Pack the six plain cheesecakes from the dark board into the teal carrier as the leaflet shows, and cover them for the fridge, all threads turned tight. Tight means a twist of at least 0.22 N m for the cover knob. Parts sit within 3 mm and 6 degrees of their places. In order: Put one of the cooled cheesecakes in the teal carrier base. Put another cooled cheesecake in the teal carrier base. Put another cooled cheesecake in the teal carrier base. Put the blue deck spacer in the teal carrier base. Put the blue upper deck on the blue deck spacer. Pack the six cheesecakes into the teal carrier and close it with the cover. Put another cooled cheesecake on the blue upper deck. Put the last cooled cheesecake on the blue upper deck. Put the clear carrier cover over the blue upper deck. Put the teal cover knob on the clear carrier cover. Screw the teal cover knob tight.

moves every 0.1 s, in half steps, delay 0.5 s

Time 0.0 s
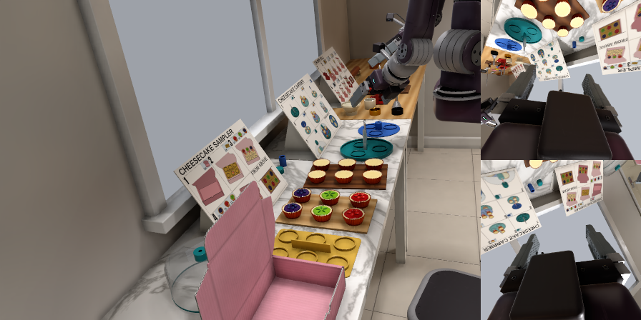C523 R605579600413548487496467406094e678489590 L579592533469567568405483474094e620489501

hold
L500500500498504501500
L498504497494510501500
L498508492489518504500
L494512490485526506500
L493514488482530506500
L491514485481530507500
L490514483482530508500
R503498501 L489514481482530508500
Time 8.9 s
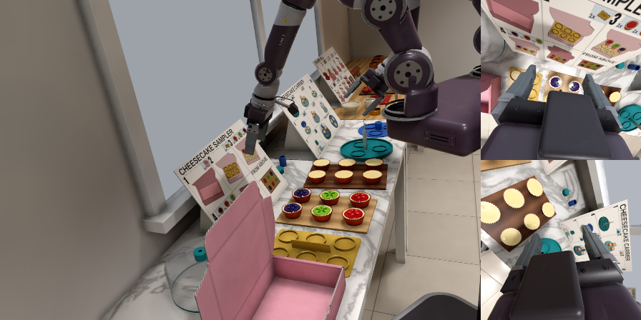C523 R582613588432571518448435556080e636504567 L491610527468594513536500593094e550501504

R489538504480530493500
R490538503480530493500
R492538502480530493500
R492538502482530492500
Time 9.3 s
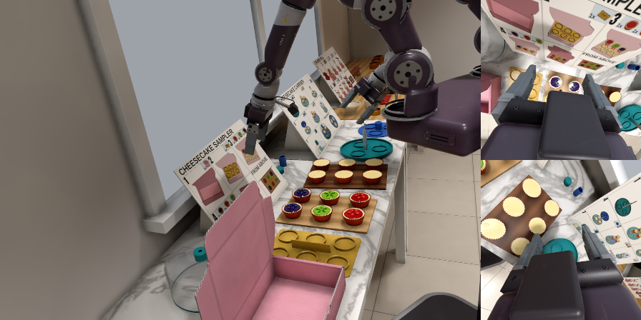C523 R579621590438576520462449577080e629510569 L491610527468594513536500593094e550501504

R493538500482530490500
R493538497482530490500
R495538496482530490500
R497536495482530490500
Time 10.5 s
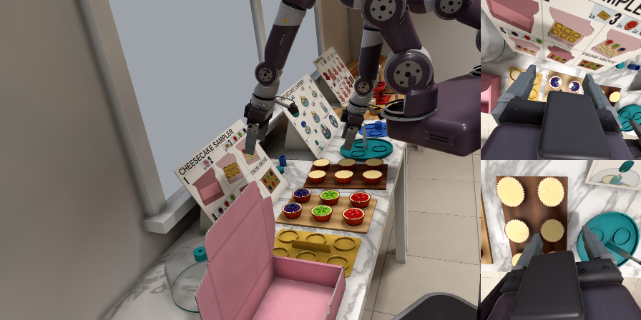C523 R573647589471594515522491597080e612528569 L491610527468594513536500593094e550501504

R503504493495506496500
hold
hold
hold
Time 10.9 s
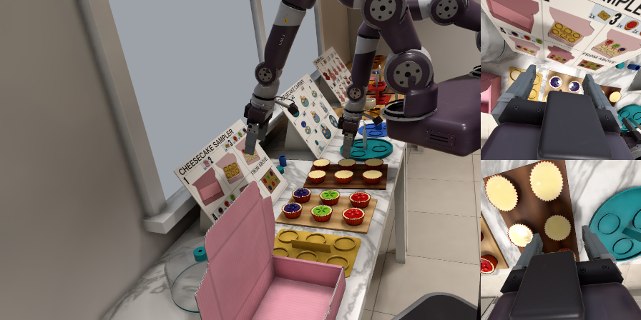C523 R573653586483598509540499592080e608533569 L491610527468594513536500593094e550501504

hold
R504498500
hold
hold
R503498498
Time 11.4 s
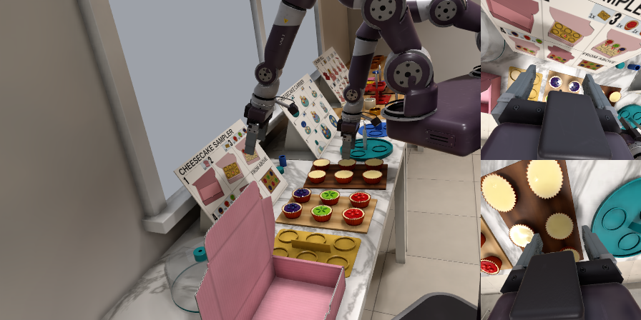C523 R573655585486599507543500590080e607535568 L491610527468594513536500593094e550501504

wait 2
R497516499
R493534500
R491542501
R496544500
R499540498
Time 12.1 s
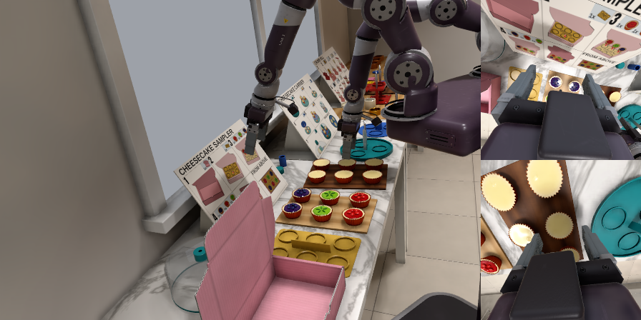C523 R574654584486599507543500590080e607535568 L491610527468594513536500593094e550501504

R502530499
R503516498
hold
hold
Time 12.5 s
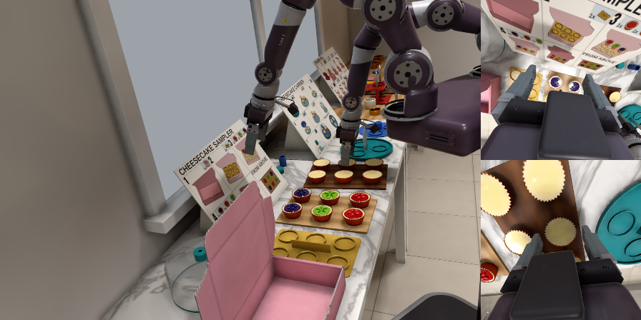C523 R572662585486599507543500590080e605541569 L491610527468594513536500593094e550501504

hold
R501498502500500500467
hold
hold
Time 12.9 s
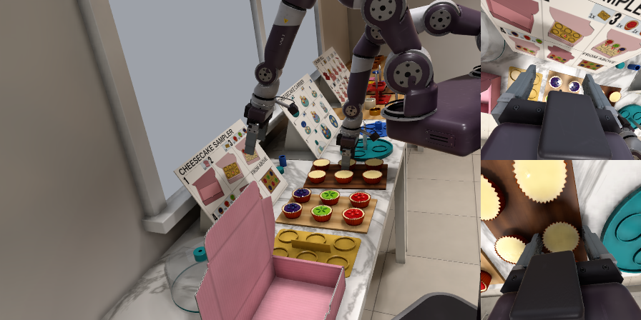C523 R572668584486599507543500590080e604548569 L491610527468594513536500593094e550501504

hold
hold
R503500498500500500497
hold
hold
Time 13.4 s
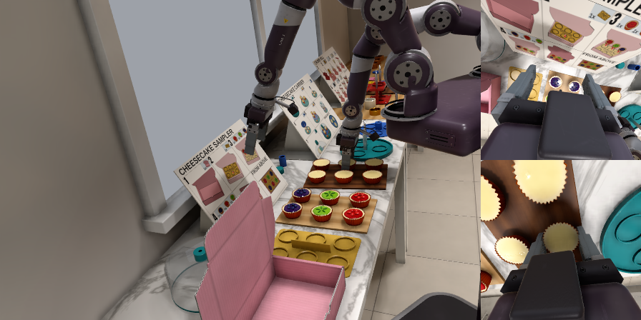C523 R571668585486599507543500590049e604548569 L491610527468594513536500593094e550501504

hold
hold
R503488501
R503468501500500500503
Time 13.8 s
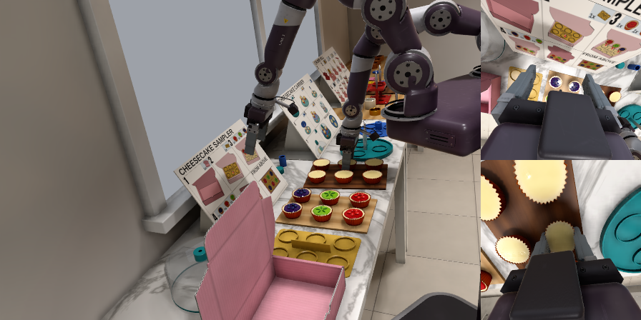C523 R572668584486599507543500590047e604547569 L491610527468594513536500593094e550501504

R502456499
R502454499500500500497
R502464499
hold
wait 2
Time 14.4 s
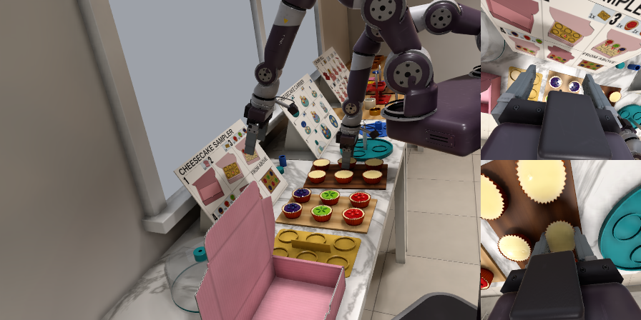C523 R572665585486599507543500590051e605545569 L491610527468594513536500593094e550501504

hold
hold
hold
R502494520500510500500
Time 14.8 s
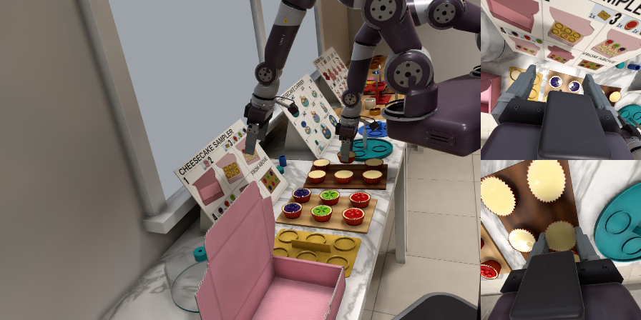C523 R572658584486599507543500590049e606539568 L491610527468594513536500593094e550501504

R499490542500520500500
R498488564501528502500
R502486578501532502500
R510484583500536500500
R516484581500538500500
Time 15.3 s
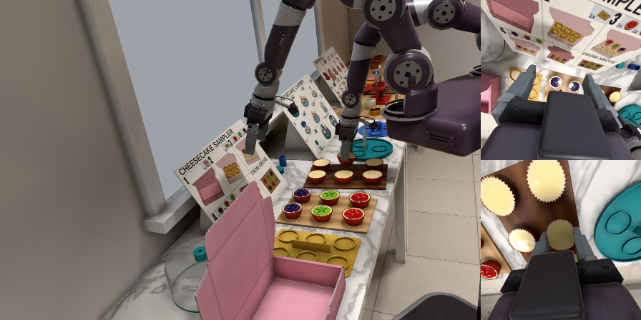C523 R572658585486599507543500590048e606539568 L491610527468594513536500593094e550501504

R523486577501538502500
R530490575503538501500
R537496571502538499500
R544502567500538500500
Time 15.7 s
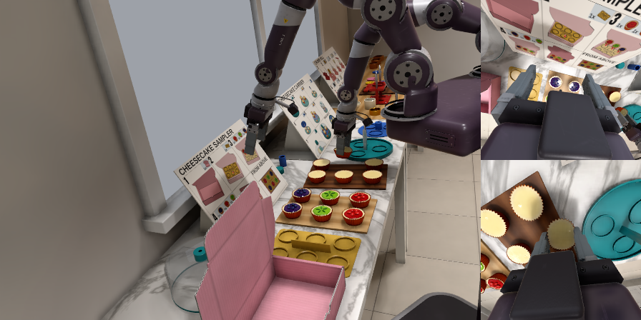C523 R571656598488599509560500580048e609539575 L491610527468594513536500593094e550501504

R551506563500538500500
R556506560502538499500
R562506554503536501500
R564506546503534501500
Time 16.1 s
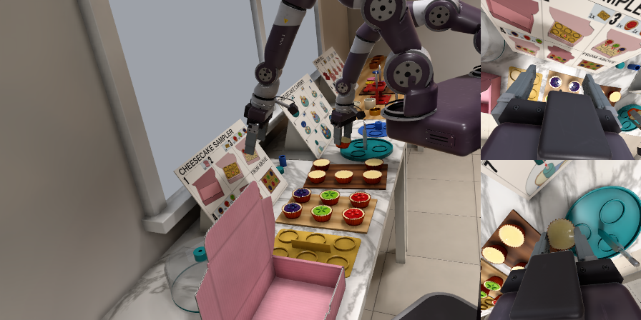C523 R576654615490599512580500559048e614541583 L491610527468594513536500593094e550501504

R553504534502528499500
R538502524502520499500
R521500511
R508498502500502500500
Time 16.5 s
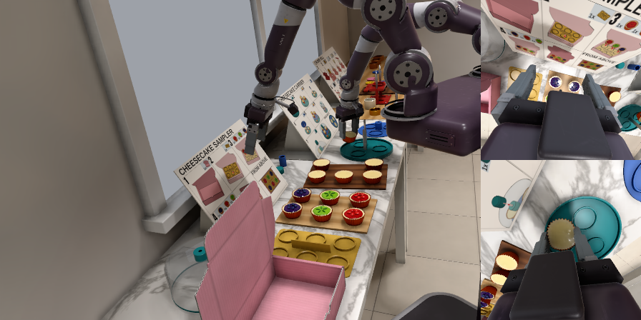C523 R586655630495599514594500534048e620544591 L491610527468594513536500593094e550501504

R502498499
hold
hold
hold
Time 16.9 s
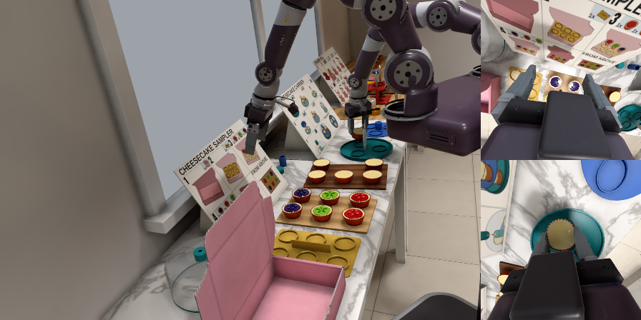C523 R597656638498599516599500513048e625545596 L492609527468594513536500593094e550501504

R503510489
R502524480
R502536485
R503538493
R503532498
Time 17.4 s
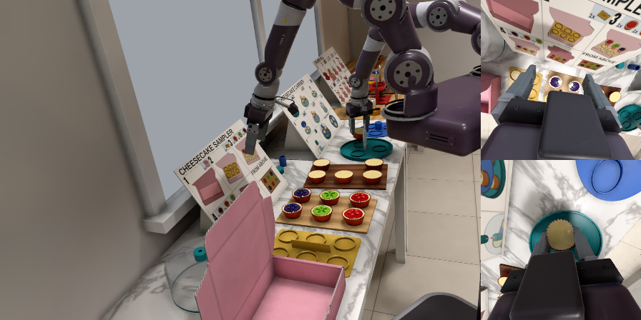C523 R598656638498599515599500512048e626545597 L491610527468594513536500593094e550501504

R502522499
R503512498
R503506498500500500520
R503504498
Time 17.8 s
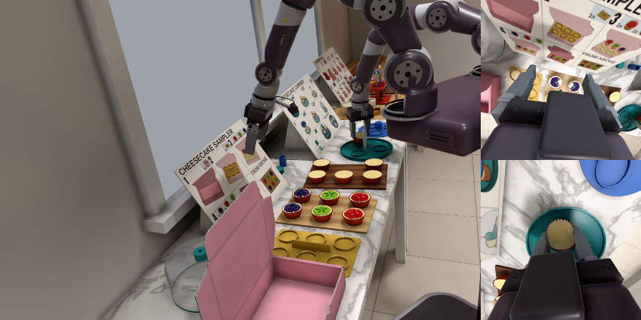C523 R598661636498599515599500512048e624548596 L491610527468594513536500593094e550501504

hold
hold
hold
hold
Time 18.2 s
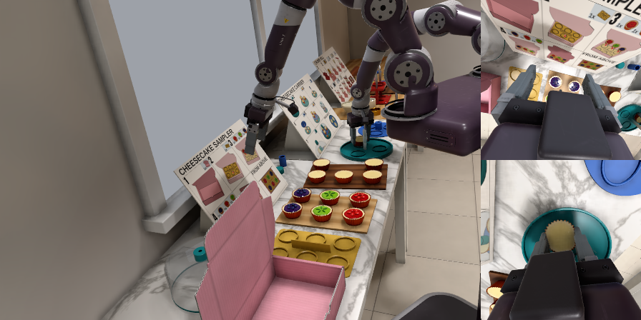C523 R598666636498599516599500512049e624552597 L492609527468594513536500593094e550501504

hold
hold
R499474498
R490450494500496500511
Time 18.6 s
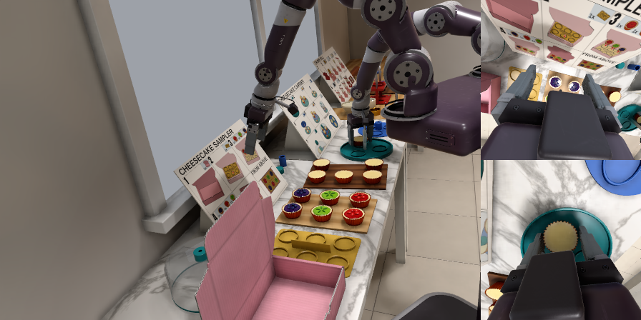C523 R598667636498599516599500512069e624553597 L491610527468594513536500593094e550501504

R464442479503486501500
R436446463503476501500
R418460451503470501500
R410478442503468501500
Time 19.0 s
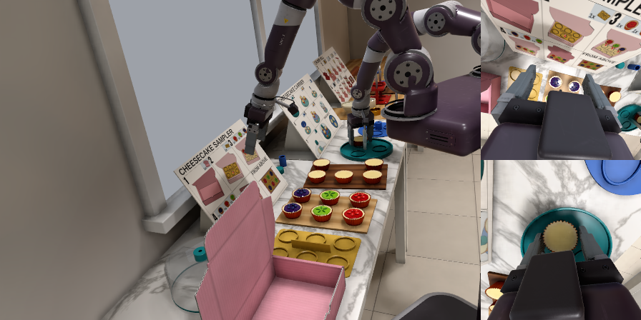C523 R598667635498599515599500512069e624553597 L491610527468594513536500593094e550501504

R413488435504466502500
R416494429504466502500
R422498423502466503500
R428500417502466503500
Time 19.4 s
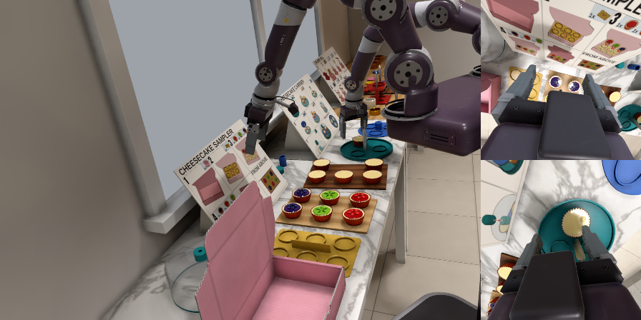C523 R588655630496598517597500525080e621544592 L492609527468594513536500593094e550501504

R432500413503466505500
R437500409503466505500
R446502404502466503500
R451502401502466503500
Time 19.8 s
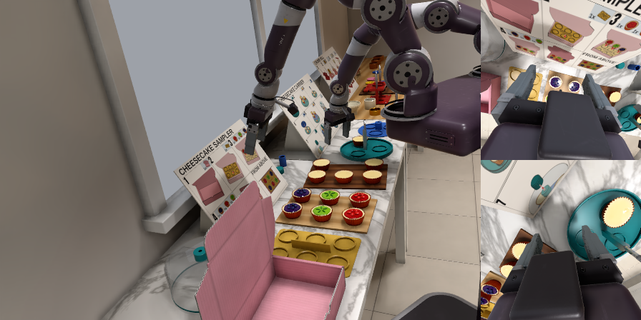C523 R568653615491598518588499548080e611543581 L491610527468594513536500593094e550501504

R458502402502468503500
R466502404500470504500
R476502421500474504500
R486500445499482503500
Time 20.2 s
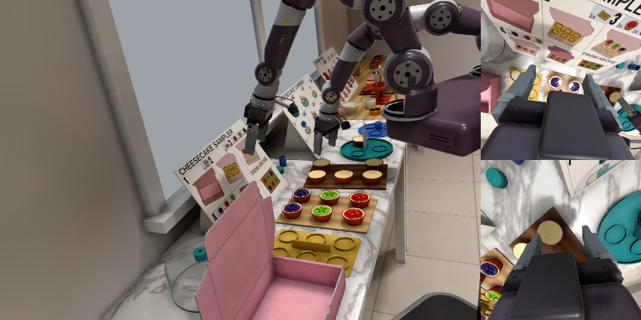C523 R553653596484597518572500569080e604544569 L491610527468594513536500593094e550501504

R495500473
hold
hold
R502498499
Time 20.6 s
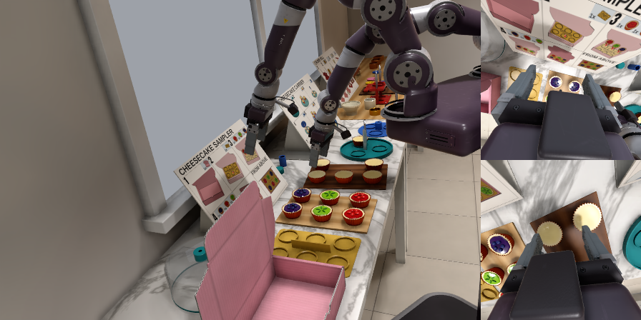C523 R544654575478596515554500584080e600545557 L491610527468594513536500593094e550501504

R502500499
R497516499501498502500
R494534501
R495544503
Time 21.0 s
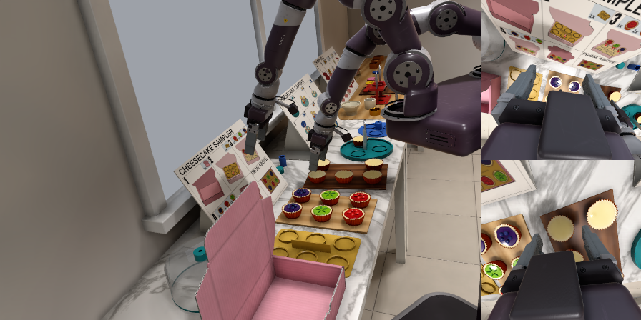C523 R542654570476596513550500587080e599545553 L491610527468594513536500593094e550501504

R498546501
R500540500
R502530499
R504514500
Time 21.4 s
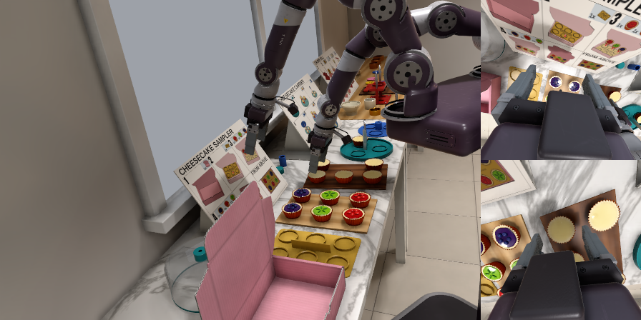C523 R541657570476596513549500587080e598547553 L491610527468594513536500593094e550501504

hold
hold
R502498499
R502498499500500500467
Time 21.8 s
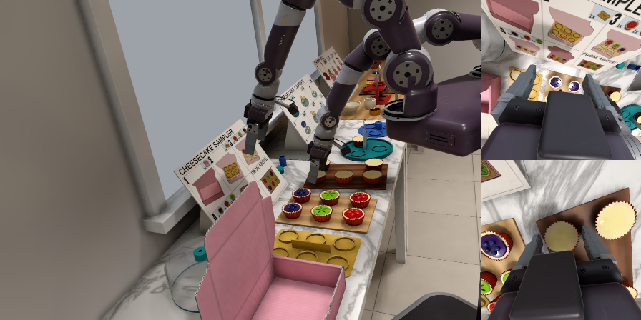C523 R540666570476596513549500587080e597556554 L491610527468594513536500593094e550501504

hold
hold
R502500499500500500497
hold
hold
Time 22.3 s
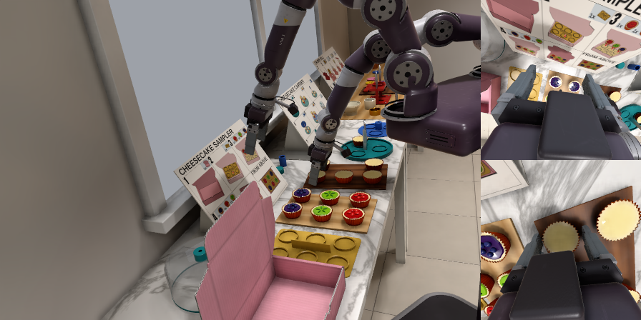C523 R540668570476596513549500587080e597558554 L491610527468594513536500593094e550501504

R504500500
hold
hold
hold
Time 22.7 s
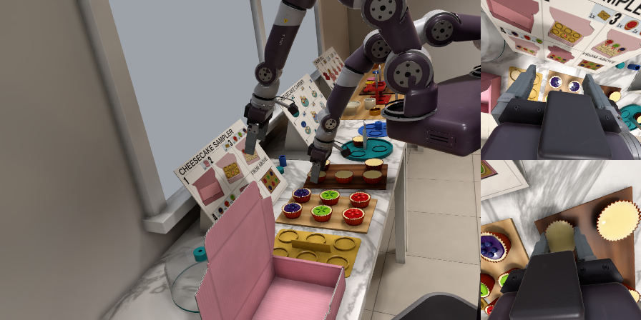C523 R540667570476596513549500587048e597558554 L491610527468594513536500593094e550501504

R503496498500500500503
R503478498
R502460499
R500452500500500500497
R503458501
R503474501
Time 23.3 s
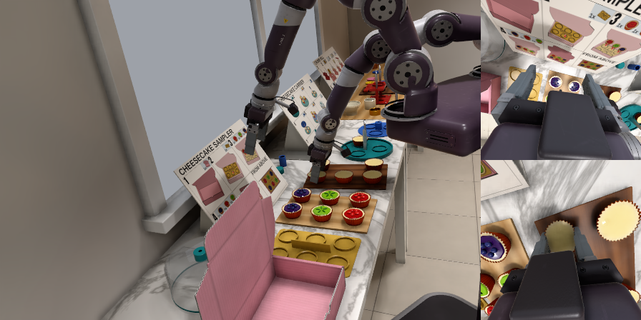C523 R540667570476596513549500587048e597558554 L491610527468594513536500593094e550501504

hold
R502498499
hold
hold
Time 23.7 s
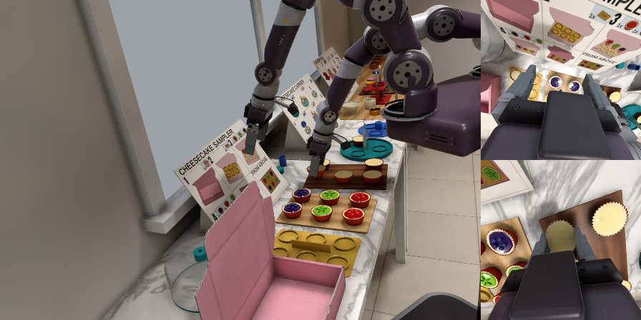C523 R540660570476596513549500587049e597552553 L491610527468594513536500593094e550501504

hold
R512494509500508500500
R523492519500518500500
R533490529500528500500
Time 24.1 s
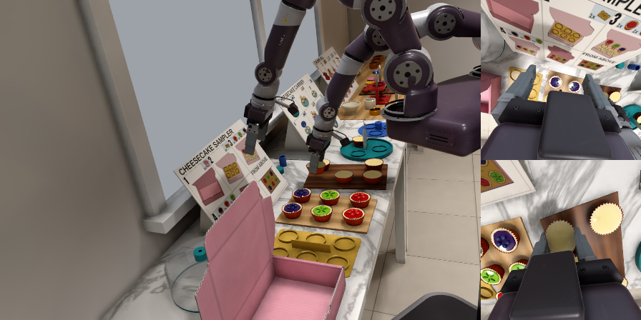C523 R540658570476596513549500587049e598549553 L491610527468594513536500593094e550501504

R543488537500534500500
R547486540501536502500
R547486540502538499500
R547486540502538499500
R547488540500538500500
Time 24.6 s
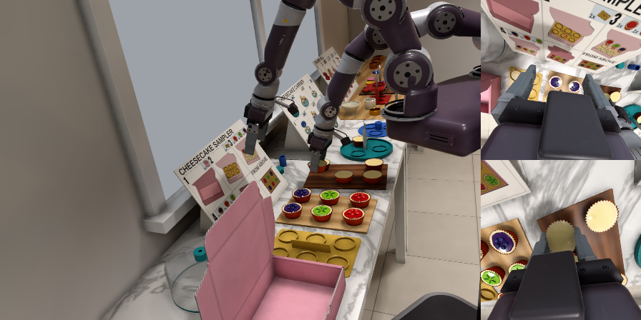C523 R542657572477596515554500584049e598548554 L491610527468594513536500593094e550501504

R547490540500538500500
R547490540502536499500
R547492540502536499500
R547496540500538500500
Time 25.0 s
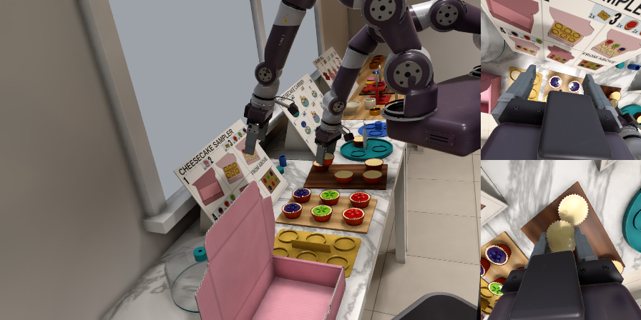C523 R552655581481596521575500566049e602544558 L491610527468594513536500593094e550501504

R547500540500538500500
R548502539501538497500
R548502539502538499500
R547504537502536499500
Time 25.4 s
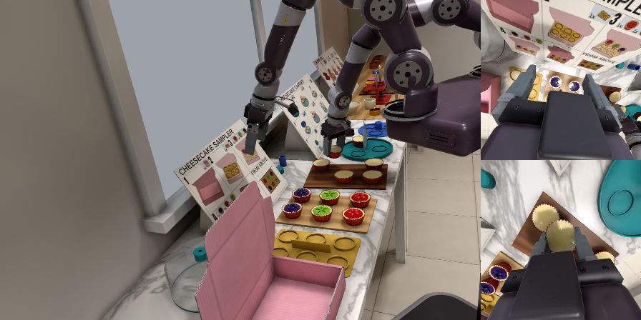C523 R562653590488596525591501542049e606541562 L491610527468594513536500593094e550501504

R546504538500536500500
R548504539500538500500
R547504537500536500500
R543504533502534499500
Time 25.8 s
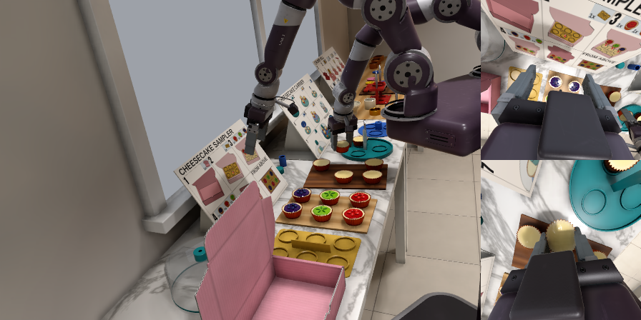C523 R571653599496596527599500515049e609541567 L491610527468594513536500593094e550501504

R534502526502526499500
R525500518500518500500
R514500508500510500500
hold
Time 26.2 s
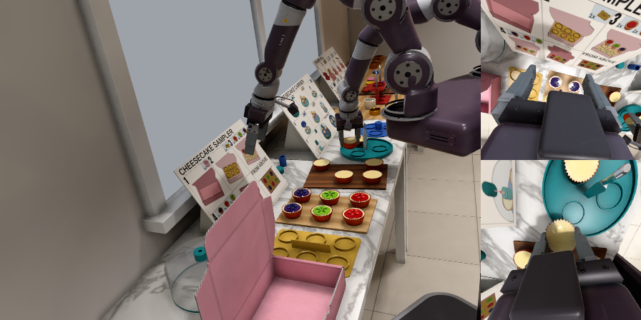C523 R582654608504596527599500486049e612542573 L491610527468594513536500593094e550501504

hold
hold
R504514500
R505532501
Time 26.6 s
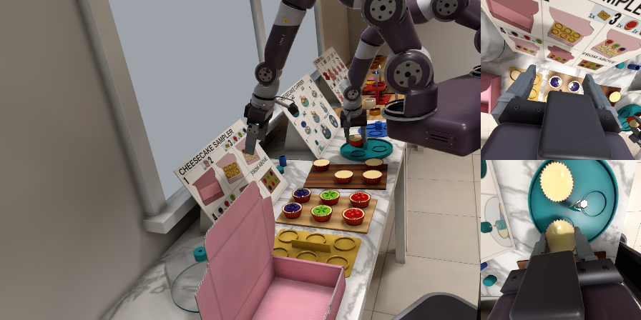C523 R589655614509596526594500466049e615543577 L491610527468594513536500593094e550501504

R505540501
R505536501
R504528500
R503520498
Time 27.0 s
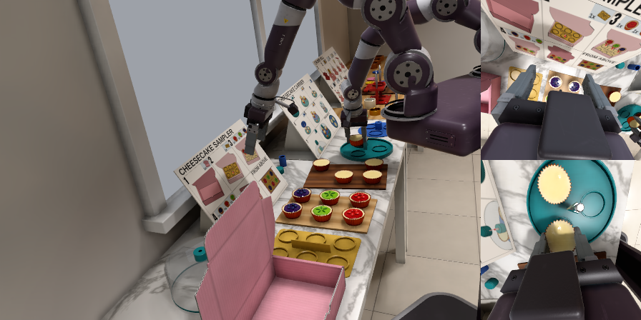C523 R589656614510596526594500465049e615543577 L491610527468594513536500593094e550501504

R502510499
R502502499500500500520
hold
hold
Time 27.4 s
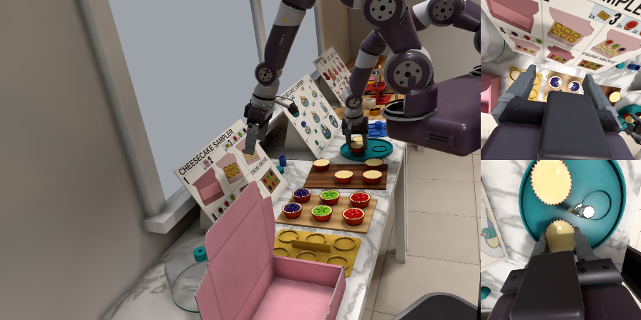C523 R590665615510596526594500465049e614550578 L491610527468594513536500593094e550501504

hold
hold
hold
R504476500501496502500
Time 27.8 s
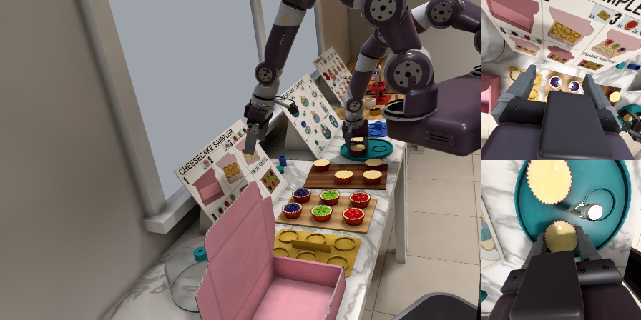C523 R590667615510596526593500464069e614553579 L491610527468594513536500593094e550501504

R509456499501492502511
R517458497500480500500
R522472494499470498500
R524484493500466500500
R525492492500464500500
R527494491500462500500
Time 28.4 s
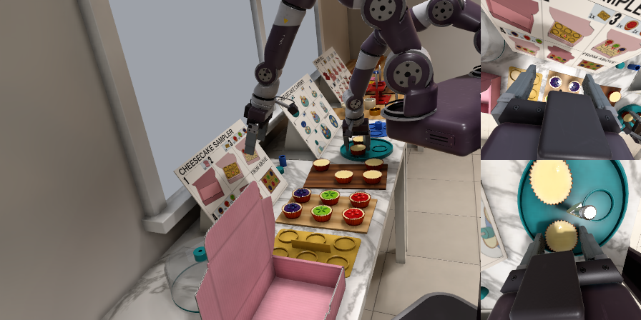C523 R590665615509596526594500466069e615551578 L491610527468594513536500593094e550501504

R524494490500462500500
R524494490500464500500
R524494490500464500500
R522494489500464500500
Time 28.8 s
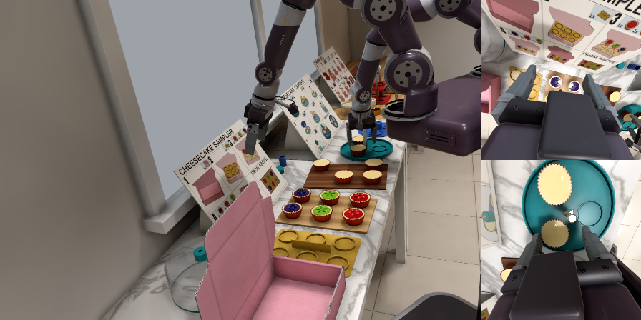C523 R594658613503596528599500489080e618543578 L491610527468594513536500593094e550501504

R521494488500464500500
R521494488500464500500
R521494488500464500500
R520496486500464500500
